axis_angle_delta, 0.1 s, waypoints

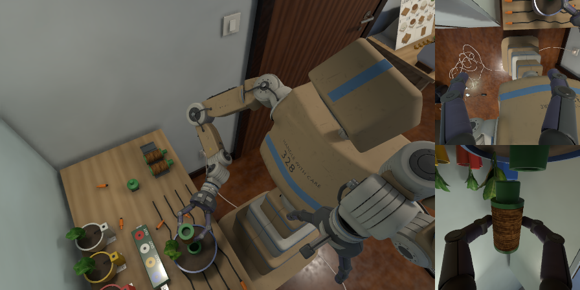R 465 -71 194, 82 57 -5, -57 82 1, 41, tips 0 -30 146, 0 28 146. L 262 159 458, 0 0 -100, 0 -100 0, 126, tips 0 75 146, 0 -74 147. Base. Camera 520 142 1003, -32 -47 -82, -85 52 4

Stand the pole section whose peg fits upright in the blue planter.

right position: -0.6 2.3 -0.4; rotation: 0.38 -0.86 0.33 3.0; gripper: 2.7; thumb: 0.0 1.5 -0.4; index: 0.0 -2.1 -0.6
left position: 0.0 0.1 0.0; rotation: -0.78 -0.62 0.09 0.1
base: 0.0 0.0 0.0
